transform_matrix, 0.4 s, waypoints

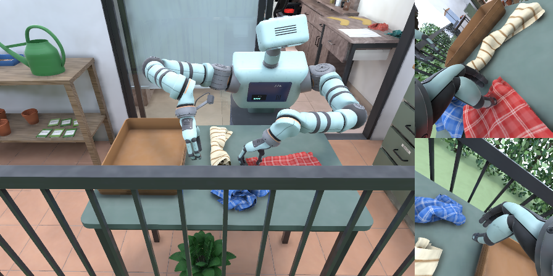R 636 -290 947, 2 25 -97, 100 -8 0, 26, tips 13 20 105, 18 59 106, 4 59 105. L 559 -111 839, 0 -2 -100, -4 100 -2, 36, tips 12 -15 105, 18 -63 106, 3 -64 105. Base. Camera 1272 -225 1468, -81 -5 -59, -4 100 -2
right matrix: 0.081 0.997 0.017 0.636 0.964 -0.082 0.254 -0.290 0.255 -0.004 -0.967 0.947; gripper: 0.026; thumb: 0.013 0.020 0.105; index: 0.018 0.059 0.106; middle: 0.004 0.059 0.105
left matrix: -0.999 -0.037 -0.003 0.559 -0.037 0.999 -0.024 -0.111 0.004 -0.024 -1.000 0.839; gripper: 0.036; thumb: 0.012 -0.015 0.105; index: 0.018 -0.063 0.106; middle: 0.003 -0.064 0.105
base: 0.000 0.000 0.000

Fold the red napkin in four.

right matrix: 0.081 0.997 0.016 0.636 0.964 -0.082 0.254 -0.290 0.255 -0.005 -0.967 0.947
left matrix: -0.999 -0.037 -0.002 0.559 -0.037 0.999 -0.023 -0.112 0.003 -0.023 -1.000 0.833; thumb: 0.013 -0.015 0.105
